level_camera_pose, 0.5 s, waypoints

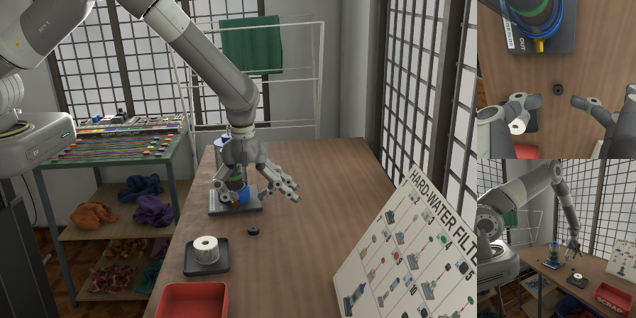R -15 509 957, 1 100 1, 100 -1 0, 47, tips 0 -36 157, 30 123 158, 0 34 161, -30 120 161. Base. Camera 1437, -3 38 92, 100 8 0
R496627489501600501600499500047t500500500i500500500m500500500r500500500 B500500500

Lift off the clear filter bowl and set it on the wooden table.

R487590520499600500598501519048t500499501i500502498r500505496
